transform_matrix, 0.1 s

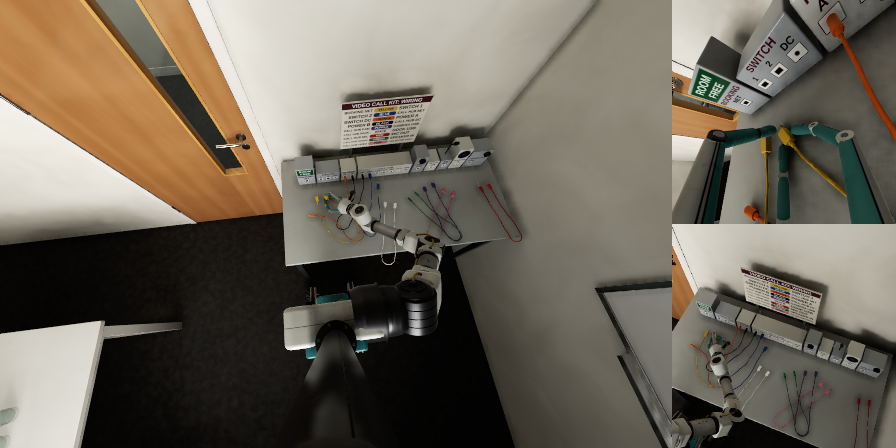R 654 -39 17, 67 53 -53, -41 -33 -85, 26, tips 0 -20 199, 17 9 200, -17 9 199. Base. Camera 31 -15 1203, 36 -4 -93, -13 -99 0
matrix: 0.621 -0.411 0.667 0.654 -0.784 -0.326 0.528 -0.039 0.000 -0.851 -0.525 0.017; gripper: 0.026; thumb: 0.000 -0.020 0.199; index: 0.017 0.009 0.200; middle: -0.017 0.009 0.199
base: 0.000 0.000 0.000

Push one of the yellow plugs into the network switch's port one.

matrix: 0.620 -0.412 0.668 0.655 -0.784 -0.327 0.527 -0.039 0.001 -0.851 -0.526 0.015; gripper: 0.018; thumb: 0.000 -0.012 0.199; index: 0.012 0.008 0.200; middle: -0.013 0.008 0.199
